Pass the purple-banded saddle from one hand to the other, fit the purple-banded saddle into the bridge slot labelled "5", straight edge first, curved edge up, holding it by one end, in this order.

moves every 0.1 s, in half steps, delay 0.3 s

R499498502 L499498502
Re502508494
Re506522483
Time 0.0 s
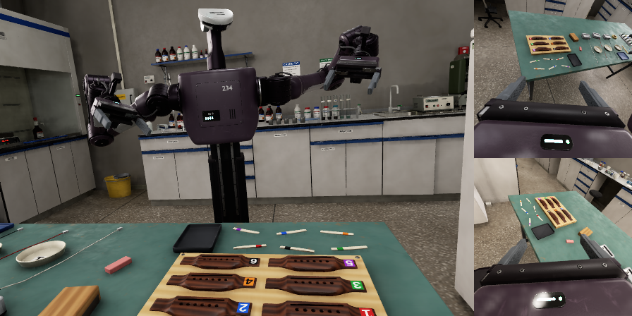C511 R429509451558547433439471426110e362517553 L580495462446558439418482555110e608480579

Re508530477
R497500501e511532474
Re512534472
Re513532469
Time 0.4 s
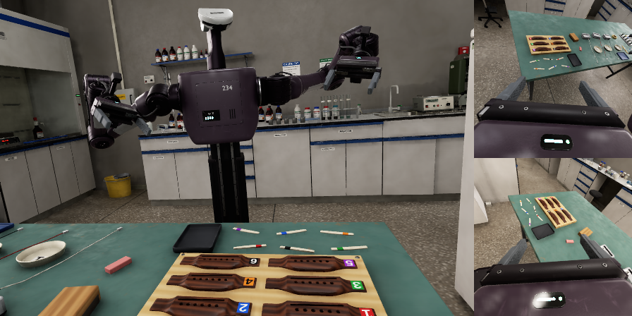C511 R429509451558547433439471426110e364521550 L580495462446558439418482555110e608480578

Re516532467
Re519532466
R499500504e519530466
R502502501502500501460e509516476
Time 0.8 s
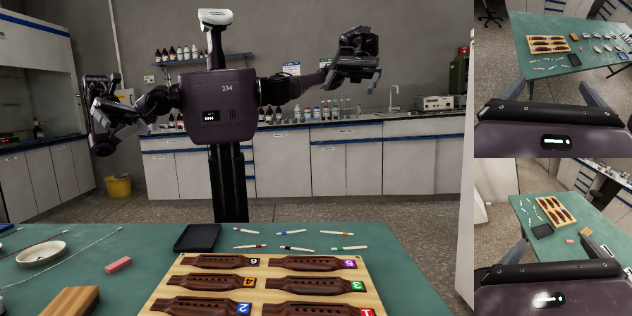C511 R429509451558547433439471426110e367528544 L580495462446558439418482555110e608480579

R511506498504500501460e493492491
R526516492507500505460e479468494
R544528484510500508460
R550532480512500509460
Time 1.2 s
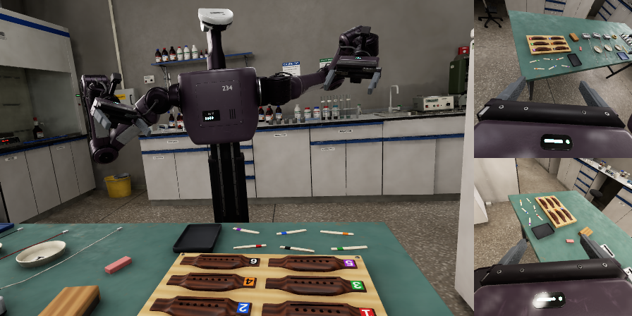C511 R430510450558548434439472426105e369531539 L580495462446558439418482555110e608480579

R542528483511500506460
R534522489508500503460
R531520490508500503460
R531518490507500505467e478424479
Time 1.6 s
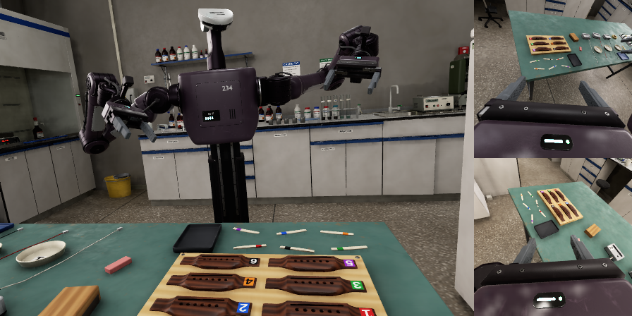C511 R440517446555557439441474423070e362518534 L580495462446558439418482554110e608480579

R527518491507500505500e489436471
R523518489508500503500e501466462
R521516489506500502500e510500455
R522516491506500502500e520530445
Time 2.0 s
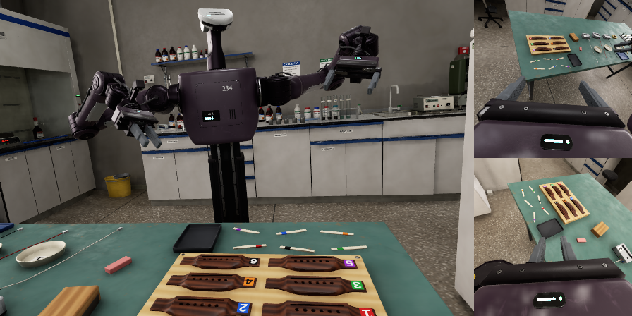C511 R447521443553562442442477422030e358504529 L580495462446558439418482554110e608480579

R524516492507500505500e524540439
R524516492507500505500e528534440
R524516492507500505500
R539526486511500506500e538522429
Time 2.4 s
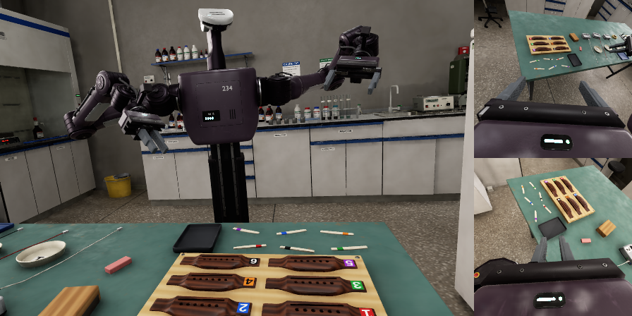C511 R452525441551567446442480421025e361508518 L580495462446558439418482555110e608480579

R562542476516500510500e557510401
R577552468519500511500e578510390 L499500502
R582554468521500512500e591510397
R581554470521500514500e588494409
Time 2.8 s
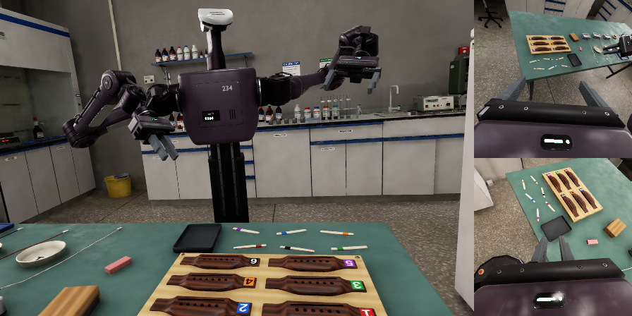C511 R461532437548573452443484419025e370512501 L580495462446558439418482554110e608480579

R579552469521500514500e586480421
R577550470521500512500e586474431
R579552471519500511500e586462439
R572554473517500511500e582460451
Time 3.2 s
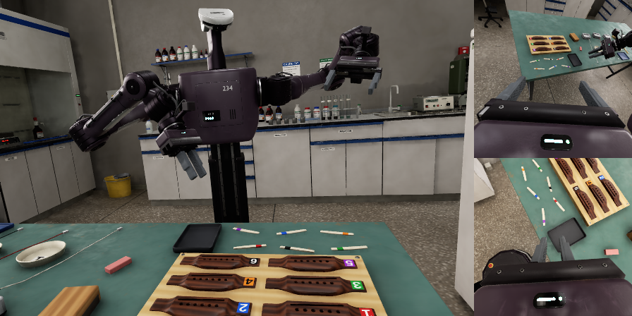C511 R479544429540585465445491417025e390511481 L580495462446558439418482554110e607480579

R560554475514500507500e570462464
R543552481509500503500e553472477
R526548488506500502500e534492489
R513538494e518504496
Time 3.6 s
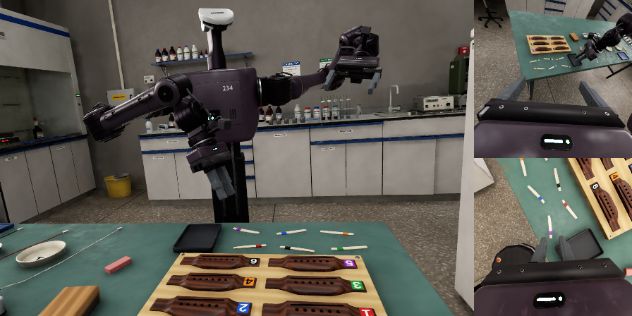C511 R495556422532592477446498416025e407503469 L580495462446558439418482554110e607480579

R507526498e511512500
R502512501e506510500
Re502506501
hold
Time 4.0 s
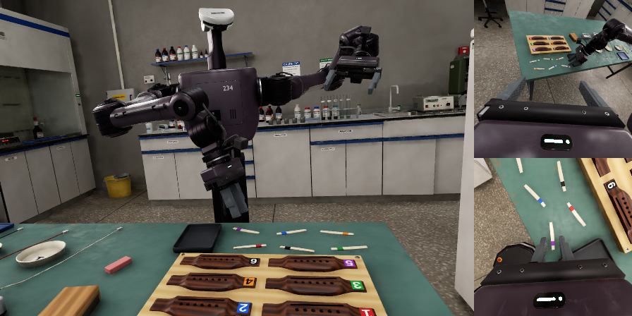C511 R499565420531593480446499416025e412502468 L580495462446558439418482555110e607480579

hold
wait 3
R497498503
hold
hold
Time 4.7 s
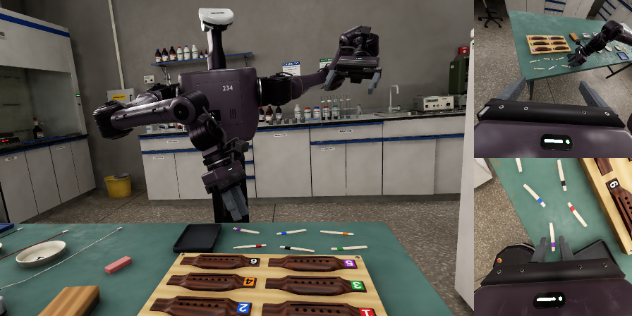C511 R500565420531593480446500416025e412503468 L580495462446558439418482555110e607480579

R497498503500500500496
R497506503
R499514502
R499524502501500498500
R499530504
R497526503
R499516502
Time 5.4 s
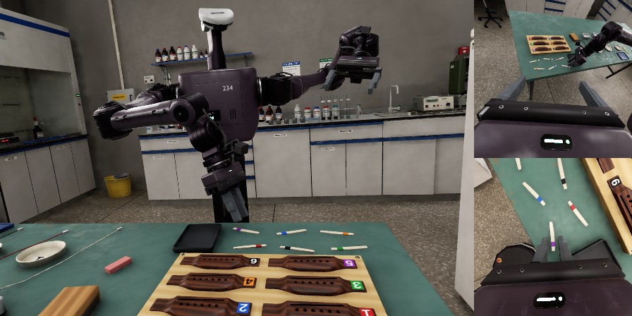C511 R500568420531593480446500416021e412504468 L580495462446558439418482555110e607480579

R499510502
R499506504500498500500
R497502503
hold
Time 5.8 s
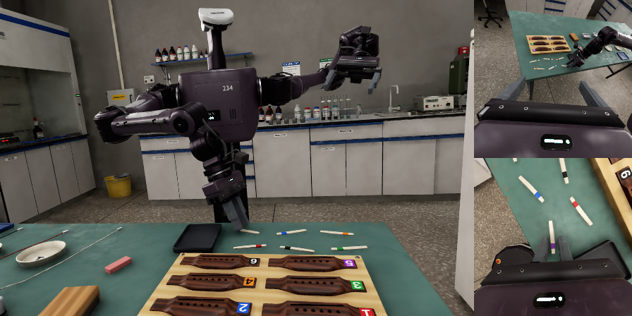C511 R500573420532593480446500416021e412507469 L580495462446558439418482555110e607480579

hold
R499498502498500499480
hold
hold
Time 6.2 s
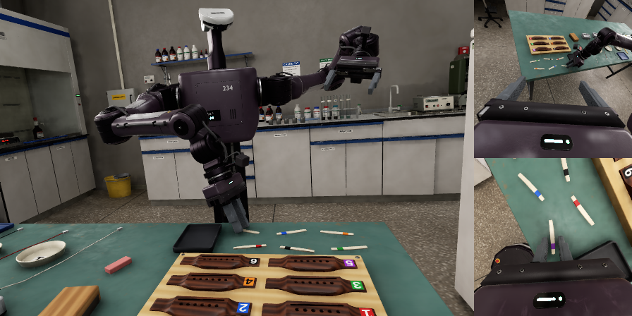C511 R499574420532593480447500415021e412507469 L580495462446558439418482555110e607480579

hold
hold
hold
hold
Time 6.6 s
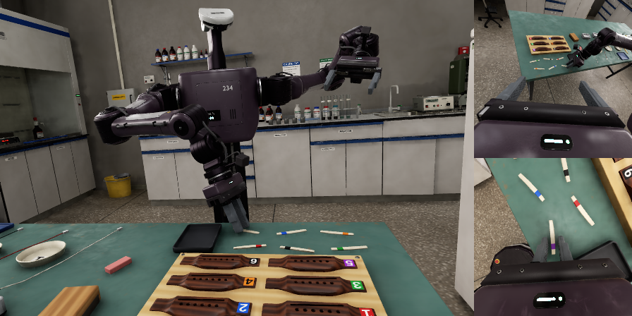C511 R500574420532593480447500415009e412507469 L580495462446558439418482555110e607480579

hold
R497492501 L492502497501502498460
R497484501 L484506490501506498460
R497474501 L474512478501512496460
R500466500495496502500 L465518466504516495500
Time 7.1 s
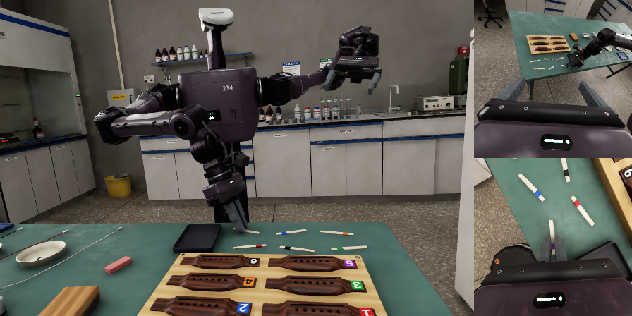C511 R500573420532593480447500416008e412507469 L580495462446558439418482555110e608480578

R501462496487492506500 L458524457506520494460
R505464493480490508500 L452526455505524493460
R504472489475486510500 L451526453505524493460
R504474489472484513500 L451526453505524491460
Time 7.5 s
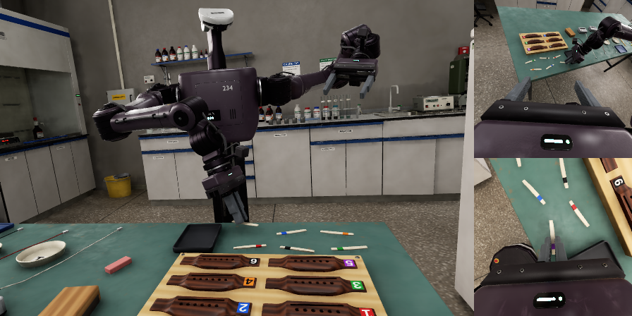C511 R500567420531592476449495414008e412503468 L573499454441562448425483564076e613478566

R506476489470482513500 L451528453505524491471
R507476488468482512500 L451528453505524491500
R507478488470482513500 L451528454507524492500e484554362
R507476488471484511500 L450526456506524494500e478512390
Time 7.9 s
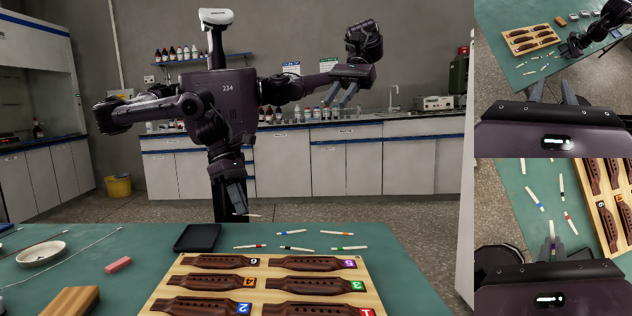C511 R501561417526588461461473412008e412499467 L563506443436567462437484576019e619485540

R506476489470484513500 L450522456505524491500e474480408
R506474489468482512500 L452526457505524491500e469468414
R508474490470482513500 L455526454505524491500e461464414
R509474488470482513500 L454526451505524491500e456460416
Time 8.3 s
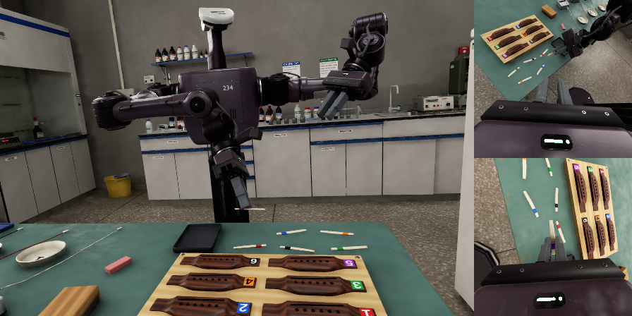C511 R503556413524580445476450417008e413496467 L552512433434572478452483586018e614489515

R509474488468482512500 L452528451505524491500e445458416
R508474490468484512500 L453528453505524493500e436456419
R508472490470484513500 L452526455505524493500e421452418
R509472493470482513500 L453526453505522491500e406452419
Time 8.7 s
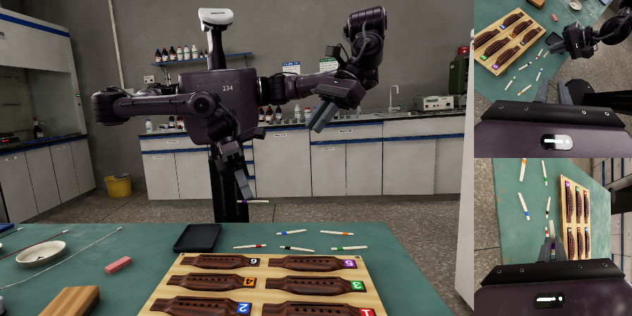C511 R505551410525568431493430429008e412493467 L542518422436577493468481593018e604481497

R508472490468482512500 L453528453505522491500e381452417
R510474491468482512500 L454530456505524491500e355458420
R509474493470482513500 L457528461503520492500e353470436
R511472493471482511500 L458528468500516494500e375490457
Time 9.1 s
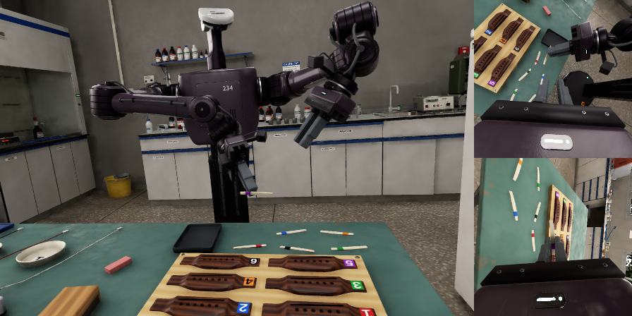C511 R508545408529553420509416447008e411488467 L533525411441580509484478596018e584470480

R510474495473484509500 L466530483501512496500e424504475
R510478497478486509500 L472532496501506498500e468512488
R507486498485490507500 L483528507501502498500e494514494
R504492499490494503500 L490518509e501512496
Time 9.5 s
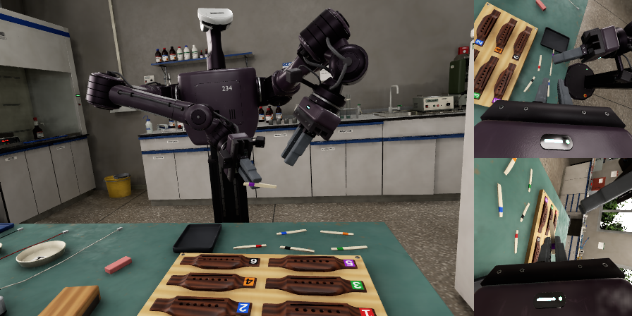C511 R510540405536538415523408469008e412479468 L524531403446582518496476597018e560466471

R502496501496498501500 L494508506e501506498
Le497506497
hold
hold
